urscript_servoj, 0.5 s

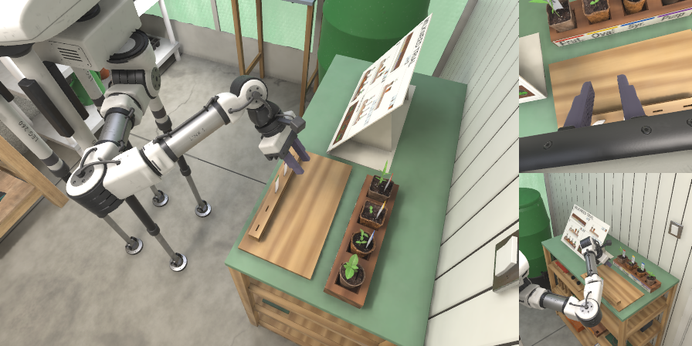R joints 76 92 -74 128 72 -83 -121, 725 -96 168, 57 -6 -82, -13 -99 -1, 32. Torso joints 649. Base. Camera 798 -558 802, -21 53 -82, 95 31 -5
servoj([1.3285, 1.5996, -1.2841, 2.2277, 1.2525, -1.4547, -2.1061])
rq_move(182)
set_torso([0.649])
set_base([0.000, 0.000, 0.0000])

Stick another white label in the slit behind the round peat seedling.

servoj([1.2963, 1.6125, -1.2638, 2.3463, 1.4147, -1.5809, -1.9773])
